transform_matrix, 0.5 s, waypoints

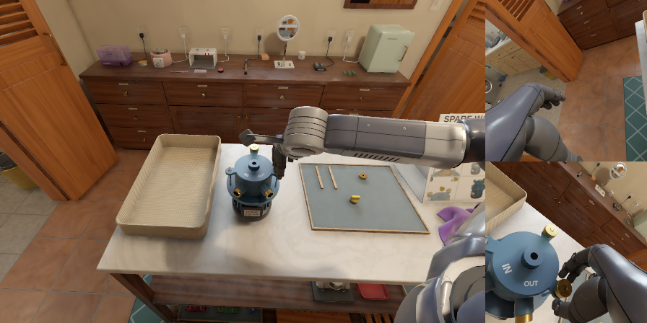R 485 -188 205, -1 -1 -100, 97 -25 -1, 32, tips 15 24 124, 24 70 126, 6 70 125, -10 40 64, -22 39 58. L 377 441 308, 0 0 -100, -94 -35 -1, 96, tips 15 12 123, 21 -106 124, 4 -106 125, -13 -107 122, -28 -104 102. Base. Head -12 45. Camera 99 -3 640, 70 -15 -70, -21 -98 1
right matrix: 0.249 0.969 -0.012 0.485 0.969 -0.249 -0.007 -0.188 -0.010 -0.009 -1.000 0.205; gripper: 0.032; thumb: 0.015 0.024 0.124; index: 0.024 0.070 0.126; middle: 0.006 0.070 0.125; ring: -0.010 0.040 0.064; little: -0.022 0.039 0.058
left matrix: 0.347 -0.938 0.005 0.377 -0.938 -0.347 0.003 0.441 -0.001 -0.005 -1.000 0.308; gripper: 0.096; thumb: 0.015 0.012 0.123; index: 0.021 -0.106 0.124; middle: 0.004 -0.106 0.125; ring: -0.013 -0.107 0.122; little: -0.028 -0.104 0.102
base: 0.000 0.000 0.000
head: -0.207 0.787

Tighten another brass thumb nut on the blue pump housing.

right matrix: -0.573 0.819 0.000 0.485 0.819 0.573 -0.003 -0.187 -0.002 -0.002 -1.000 0.205; thumb: 0.014 0.024 0.125; middle: 0.006 0.069 0.126; ring: -0.010 0.040 0.066; little: -0.021 0.039 0.060
left matrix: 0.347 -0.938 0.004 0.378 -0.938 -0.347 0.003 0.442 -0.001 -0.005 -1.000 0.307
